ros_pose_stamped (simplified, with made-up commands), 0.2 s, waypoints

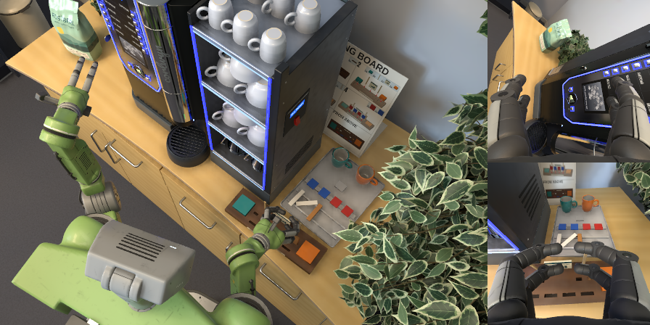R 462 -145 146, 84 -17 -52, -21 -98 -2, 15, tips 18 -16 130, 18 15 131, -18 15 131, -18 -16 131. L 443 524 441, 74 50 -44, 60 -20 78, 126, tips 18 74 147, 18 -74 147, -18 -74 147, -18 74 147. Base. Camera -19 -275 1493, 39 23 -89, 47 -88 -2
right_pose: {position: {x: 0.4617, y: -0.1451, z: 0.1461}, orientation: {x: 0.865, y: -0.094, z: 0.490, w: 0.044}}
right_gripper: {position: 0.0152}
right_thumb: {thumb_x: 0.0177, thumb_y: -0.0158, thumb_z: 0.1303}
right_index: {index_x: 0.0184, index_y: 0.0153, index_z: 0.1309}
right_middle: {middle_x: -0.0184, middle_y: 0.0152, middle_z: 0.1310}
right_ring: {ring_x: -0.0184, ring_y: -0.0157, ring_z: 0.1308}
left_pose: {position: {x: 0.4425, y: 0.5242, z: 0.4405}, orientation: {x: 0.579, y: 0.621, z: 0.515, w: 0.119}}
left_gripper: {position: 0.1261}
left_thumb: {thumb_x: 0.0184, thumb_y: 0.0740, thumb_z: 0.1466}
left_index: {index_x: 0.0184, index_y: -0.0741, index_z: 0.1465}
left_middle: {middle_x: -0.0184, middle_y: -0.0741, middle_z: 0.1465}
left_ring: {ring_x: -0.0184, ring_y: 0.0741, ring_z: 0.1465}
base: {forward: 0.0000, left: 0.0000, turn_left: 0.000}

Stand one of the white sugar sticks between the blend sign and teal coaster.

right_pose: {position: {x: 0.4801, y: -0.1384, z: 0.1458}, orientation: {x: 0.904, y: -0.100, z: 0.412, w: 0.042}}
right_thumb: {thumb_x: 0.0180, thumb_y: -0.0154, thumb_z: 0.1305}
right_index: {index_x: 0.0184, index_y: 0.0148, index_z: 0.1310}
right_middle: {middle_x: -0.0184, middle_y: 0.0153, middle_z: 0.1309}
right_ring: {ring_x: -0.0184, ring_y: -0.0151, ring_z: 0.1308}
left_pose: {position: {x: 0.4430, y: 0.5245, z: 0.4402}, orientation: {x: 0.579, y: 0.621, z: 0.515, w: 0.120}}
base: {forward: 0.0000, left: -0.0001, turn_left: 0.000}
